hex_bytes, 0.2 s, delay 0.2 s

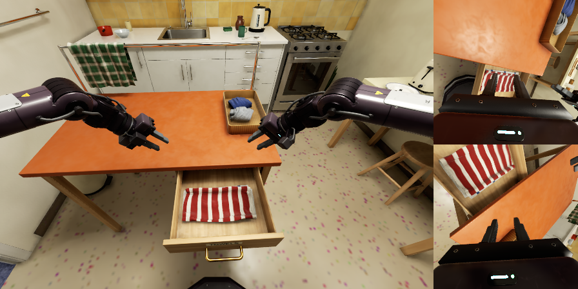R 138 428 420, -52 81 26, -78 -58 25, 35. L -198 429 416, 51 82 25, 78 -57 26, 35. Base. Head 0 46. Camera 1412, 0 72 69, 100 0 0

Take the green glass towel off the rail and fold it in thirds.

7AA82E7F57B771569FAE88817DF7C37B88E2957ADF800800800800800
